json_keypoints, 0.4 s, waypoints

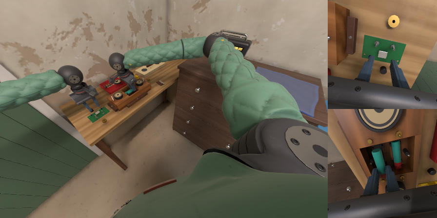R 759 -137 69, 8 -20 -98, 93 38 0, 16. L 707 119 65, 0 0 -100, -37 93 0, 36. Base. Head -28 49. Camera 133 -37 545, 57 -32 -76, -48 -88 1
{"right": {"points": [749.7, -112.5, 186.5, 742.3, -143.8, 69.5, 776.1, -130.0, 69.4]}, "left": {"points": [707.3, 119.6, 184.6, 696.9, 145.4, 64.5, 717.9, 93.1, 64.7]}, "base": [0.0, 0.0, 0.000], "head": [-0.497, 0.848]}

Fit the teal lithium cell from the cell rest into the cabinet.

{"right": {"points": [749.6, -112.7, 161.8, 750.0, -140.8, 44.7, 768.6, -133.3, 44.6]}, "left": {"points": [707.2, 119.6, 184.7, 696.8, 145.5, 64.6, 717.9, 93.2, 64.7]}}
